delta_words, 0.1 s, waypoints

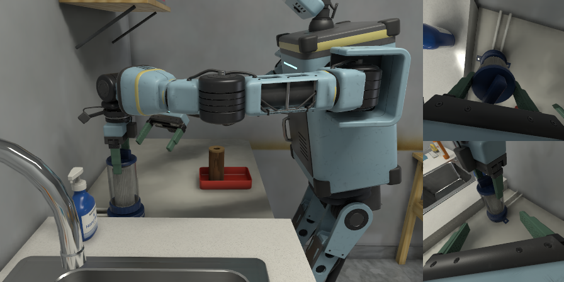R -170 331 944, -41 60 -68, -85 1 52, 110. L -242 350 833, 0 100 0, 0 0 100, 80. Base. Camera 1369, 0 32 95, 100 -1 0

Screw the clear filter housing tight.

R left 1 down 1 tipaway 0 L down 3 away 2 tipaway 1 cw 50 close 10 B500500500
